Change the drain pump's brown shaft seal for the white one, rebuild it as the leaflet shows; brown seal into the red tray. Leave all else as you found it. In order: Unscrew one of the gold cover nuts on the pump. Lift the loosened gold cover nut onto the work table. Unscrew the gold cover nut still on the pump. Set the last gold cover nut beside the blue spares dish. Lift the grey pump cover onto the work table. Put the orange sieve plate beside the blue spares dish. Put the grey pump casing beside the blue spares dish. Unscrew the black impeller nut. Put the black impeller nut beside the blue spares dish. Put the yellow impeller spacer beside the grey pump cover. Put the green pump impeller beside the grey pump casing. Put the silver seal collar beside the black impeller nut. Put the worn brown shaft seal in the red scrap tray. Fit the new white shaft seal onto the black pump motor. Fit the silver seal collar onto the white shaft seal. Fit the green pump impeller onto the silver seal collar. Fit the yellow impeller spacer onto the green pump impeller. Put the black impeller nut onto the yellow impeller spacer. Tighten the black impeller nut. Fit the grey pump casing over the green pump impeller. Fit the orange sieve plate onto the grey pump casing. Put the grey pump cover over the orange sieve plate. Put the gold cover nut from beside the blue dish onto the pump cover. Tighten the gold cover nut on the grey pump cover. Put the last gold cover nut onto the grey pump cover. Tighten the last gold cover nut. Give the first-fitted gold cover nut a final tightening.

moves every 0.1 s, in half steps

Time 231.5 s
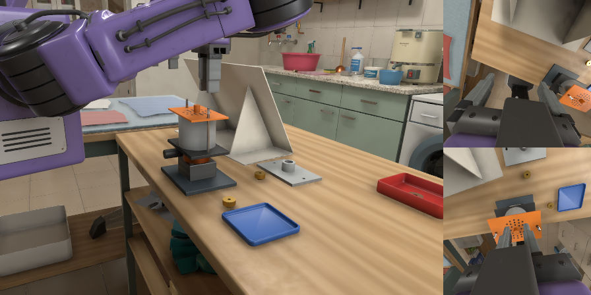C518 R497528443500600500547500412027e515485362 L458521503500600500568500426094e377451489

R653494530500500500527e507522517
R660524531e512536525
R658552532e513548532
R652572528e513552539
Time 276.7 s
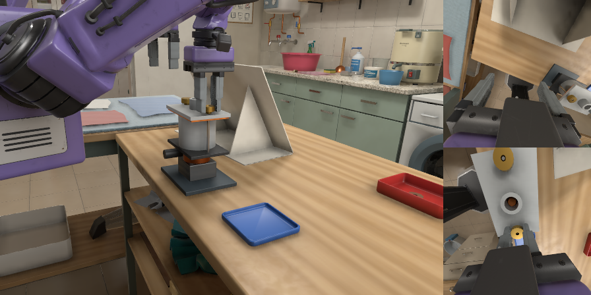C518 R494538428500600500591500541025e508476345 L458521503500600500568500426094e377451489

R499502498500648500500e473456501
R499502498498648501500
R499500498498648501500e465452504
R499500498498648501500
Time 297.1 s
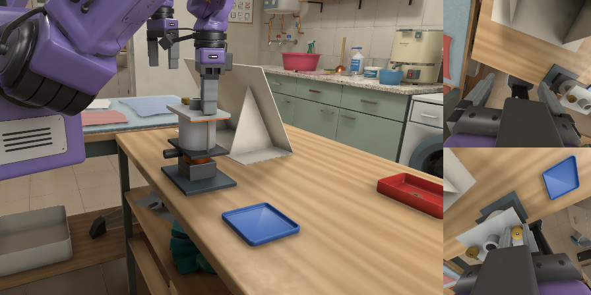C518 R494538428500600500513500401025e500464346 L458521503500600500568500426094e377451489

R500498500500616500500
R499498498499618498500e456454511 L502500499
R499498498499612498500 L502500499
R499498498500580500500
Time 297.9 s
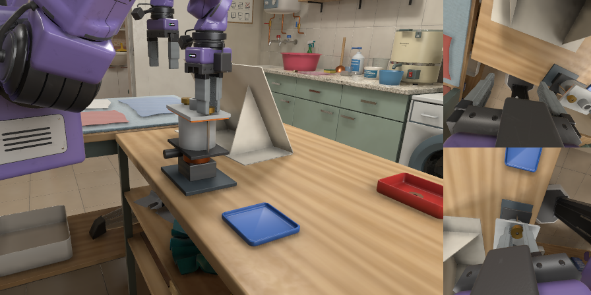C518 R494538428500600500436500423025e491455349 L458521503500600500568500426094e377451489

R499500498500504500514
hold
hold
hold
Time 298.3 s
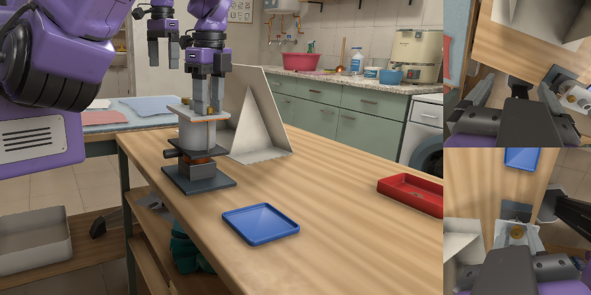C518 R494538427500600500435500424039e491454348 L458521503500600500568500426094e377451489

R499496503 L498500501
R499476503500494500500
R499452505500482500500e497500490
R491438517500446500500e509508495
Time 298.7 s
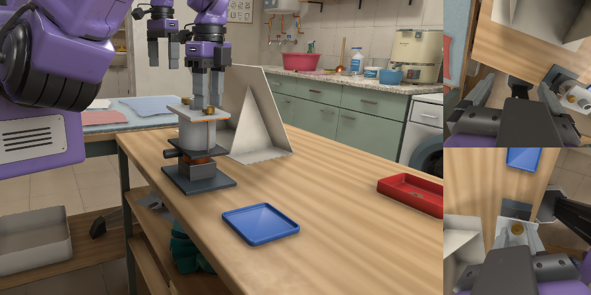C518 R494534428500600500439500421039e490454348 L458521503500600500568500426094e377451489

R485436530500406500500e524518509
R477446541500376500500e535526526
R473460550500362500500e541528539
R471472554500358500500e540530551
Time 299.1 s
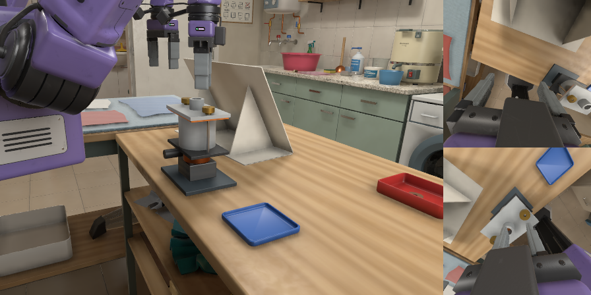C518 R490525435500600500502500400039e495457351 L458521503500600500568500426094e377451489

R470482556500358500505e540532558
R468492557500358500500e537534562
R468498557500358500500e537538564
R468508557500358500500e534542568
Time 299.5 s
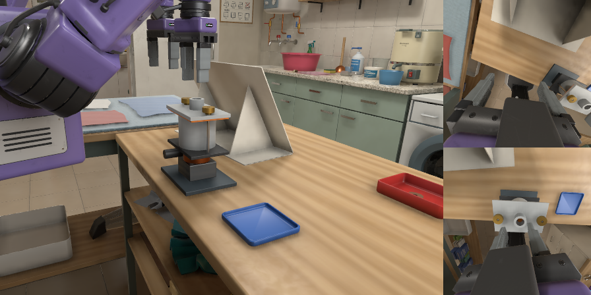C518 R485524444500600500574500433044e501463360 L458521503500600500568500426094e377451489

R469518559500358500500e532548569
R472534555501358502500e534558568
R474548547501366502500e534564564
R481554531501400502500e529556543
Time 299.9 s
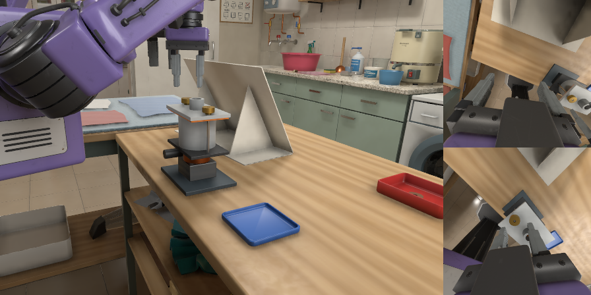C518 R481529453500600499600500505044e506471372 L458521503500600500568500426094e377451489

R489554518500442500500e522544527
R497548506502476499500
R498542501
R500528500
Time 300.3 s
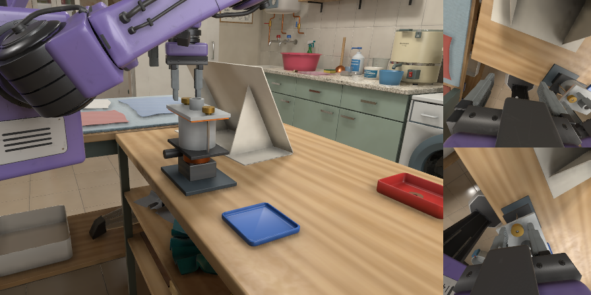C518 R480537454500600500597500522044e509477376 L458521503500600500568500426094e377451489

hold
hold
hold
hold
R499498498500502500460
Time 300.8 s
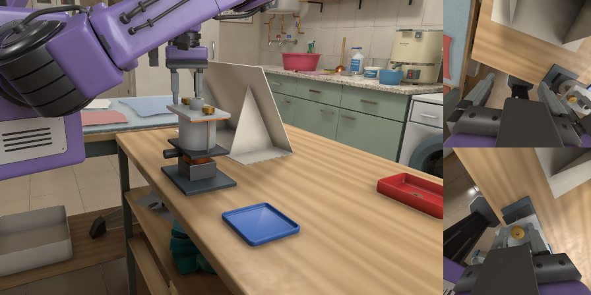C518 R480538454500600500598500522044e510478376 L458521503500600500568500426094e377451489

R500500500500510500460
R500500500500546500465
R500500500500586500500e482468497
R499500498500618500500
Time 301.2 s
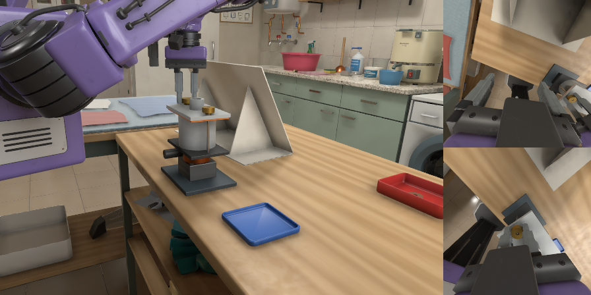C518 R480538454500600500600500495025e508476375 L458521503500600500568500426094e377451489

R499500498500632500500e470452496
R499500498500636500500
R499500498500638500500e462448498
R500500500500638500500
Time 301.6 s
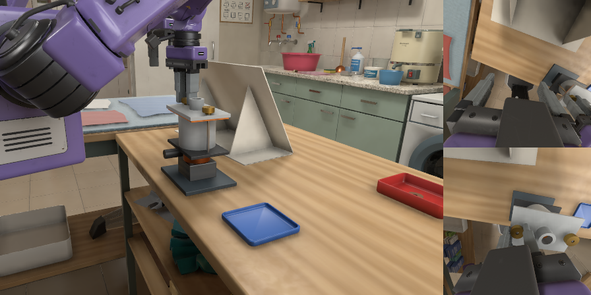C518 R480538454500600500569500428026e503467375 L458521503500600500568500426094e377451489

R500500500500636500500e454448501
R501498502500636500500
R500498500500626500500e451454503
R500498500500594500500
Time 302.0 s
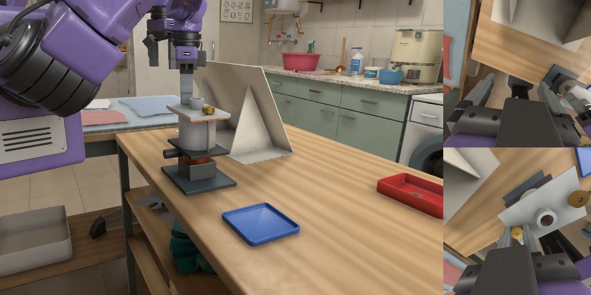C518 R480538454499600500503500400026e495459375 L458521503500600500568500426094e377451489

hold
R502498499 L502498499
hold
hold
hold
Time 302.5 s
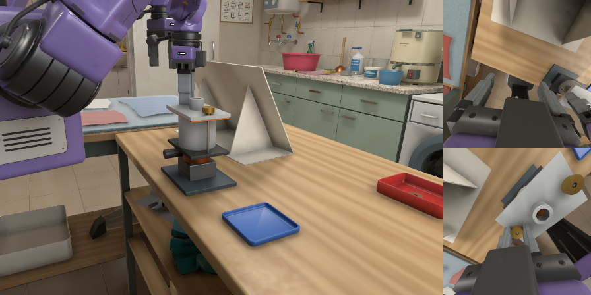C518 R480538454499600500488500401026e493457375 L458521503500600500568500426094e377451489

R502498499499502498513
hold
hold
hold
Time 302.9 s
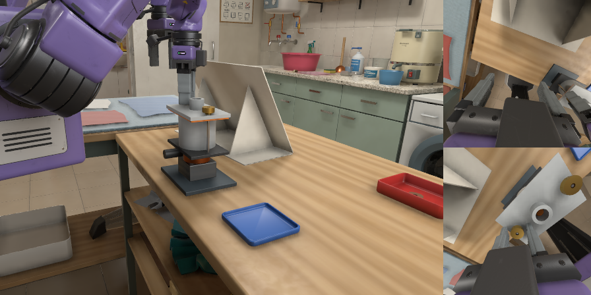C518 R480538454500600500488500401039e492457375 L458521503500600500568500426094e377451489

R498488501 L498500501
R499466498
R508438482
R523414455e498486432
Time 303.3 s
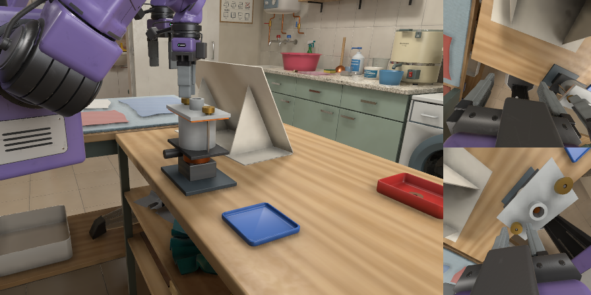C518 R481532453500600500487500401039e491455374 L458521504500600500568500426094e377451489

R540404424e504490401
R553408399e508500380
R561418385500500500540e518520370
R565428376498500501540e536548369
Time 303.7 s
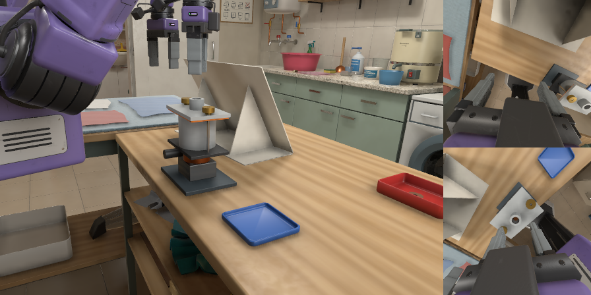C518 R489517437500600501487501401069e492455356 L458521503500600500568500426094e377451489

R567440372498500501540e547574372
R570454368e546590379
R568474374e537594391
R560500387e529596410
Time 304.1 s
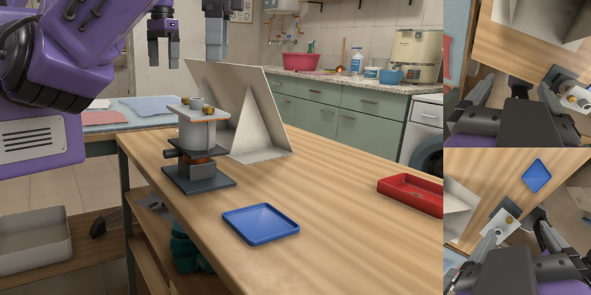C518 R500510416500600501487501401094e499468335 L458521503500600500568500426094e377451489

R544522415e522584434
R527536450e518564460
R513536479
hold
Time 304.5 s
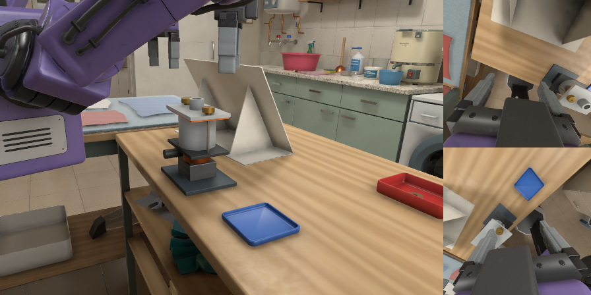C518 R505515408500600501487500401094e503480326 L458521503500600500568500426094e377451489

hold
R499502498
hold
hold
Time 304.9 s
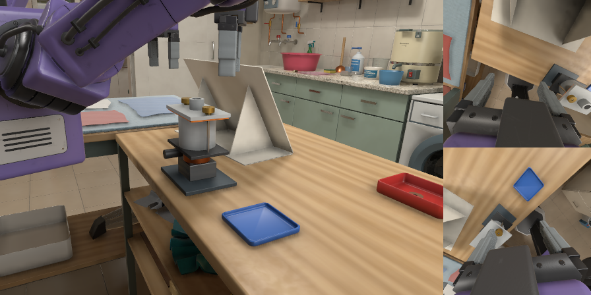C518 R505516407500600500487500401094e503481326 L458521503500600500568500426094e377451489

hold
hold
hold
hold
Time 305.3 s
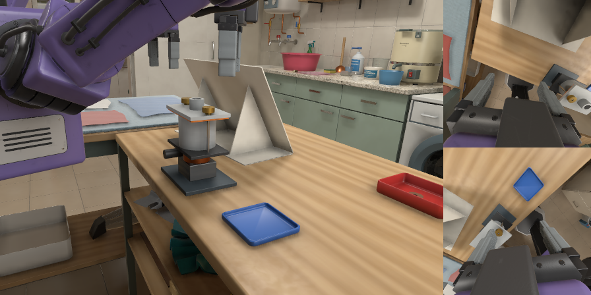C518 R505516408500600500487500401094e503481326 L458521503500600500568500426094e377451489

done
